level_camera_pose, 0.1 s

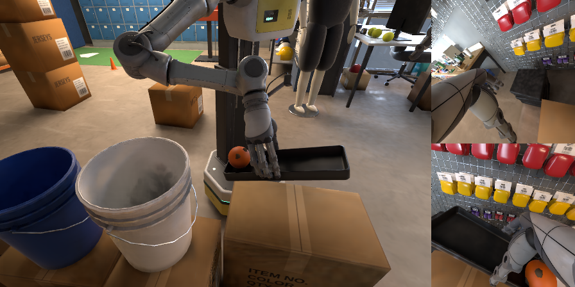R 148 360 416, 40 91 -13, -34 1 -94, 95, tips 9 -8 134, 25 104 137, 7 103 136, -11 103 131. L 504 135 479, 0 100 0, -54 0 84, 104, tips 9 10 133, 25 -112 135, 6 -113 135, -11 -113 131. Camera 1231, -1 59 81, 100 2 0
R537590354540591487466501406095t500500500i500500500m500500500r500500500 L626534370500600500446500584104t500500500i500500500m500500500r500500500

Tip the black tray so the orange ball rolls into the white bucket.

R528579350544588484463501407080t497539502i499486502m500488499r500493501
